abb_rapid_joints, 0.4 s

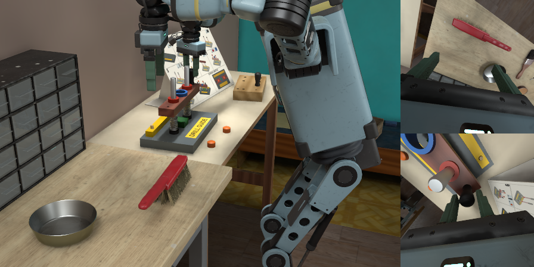R joints 118 62 -99 122 92 -86 -171, 407 -277 204, -1 0 -100, 79 -62 -1, 37. L joints 9 123 22 101 123 -91 21, 408 438 405, 0 0 -100, 0 100 0, 110. Torso joints 455. Base. Camera 181 1633 786, 9 -91 -40, -100 -10 0
T_ROB_R: MoveAbsJ [117.9,61.5,-98.6,122.4,92.2,-86.3,-171.3], vmax, fine, tool0;
T_ROB_R: g_MoveTo 36.6;
T_ROB_L: MoveAbsJ [8.7,122.6,22.3,101.2,122.8,-90.9,21.5], vmax, fine, tool0;
T_ROB_L: g_MoveTo 110.0;
Set_torso [455.0];
Set_base [0.0,0.0,0.0];

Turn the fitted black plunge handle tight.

T_ROB_R: MoveAbsJ [117.9,61.5,-98.6,122.5,92.0,-86.3,-171.5], vmax, fine, tool0;
T_ROB_R: g_MoveTo 0.0;
Set_base [-0.1,-0.1,0.0];
